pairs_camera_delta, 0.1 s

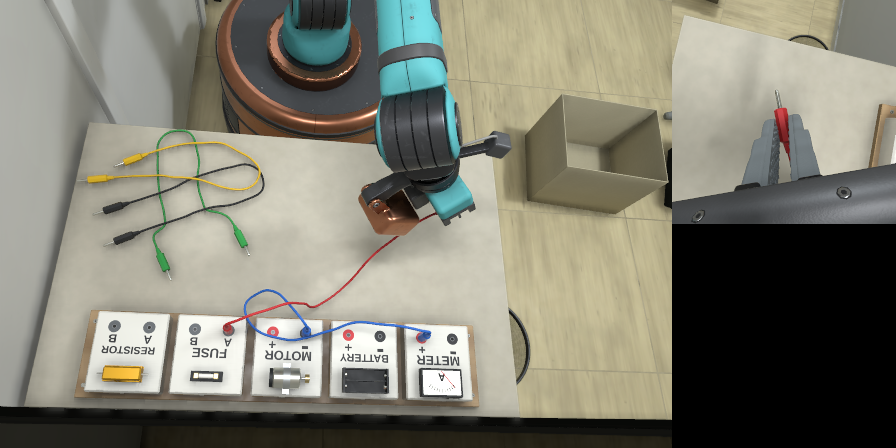R 168 -26 758, 34 35 87, 39 79 -47, 10. Camera 789, 12 -36 -92

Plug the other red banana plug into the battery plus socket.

position x=-41 y=-10 z=-39 rotation rx=-21.9 ry=-11.2 rz=-5.5 grip=-10
